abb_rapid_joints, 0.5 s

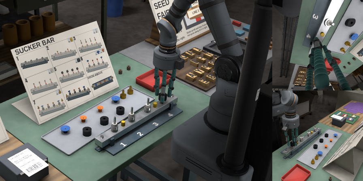R joints 59 -54 28 126 -8 29 -168, 439 -159 83, 0 0 -100, 41 91 0, 41. Torso joints 821. Camera -469 1064 1046, 55 -64 -53, -74 -67 5
MoveAbsJ [58.5,-53.8,28.4,126.5,-7.7,29.3,-167.6], vmax, fine, tool0;
g_MoveTo 41.1;
Set_torso [821.3];

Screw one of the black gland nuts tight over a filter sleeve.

MoveAbsJ [58.5,-53.8,28.4,126.5,-7.7,29.2,-167.5], vmax, fine, tool0;
g_MoveTo 22.1;
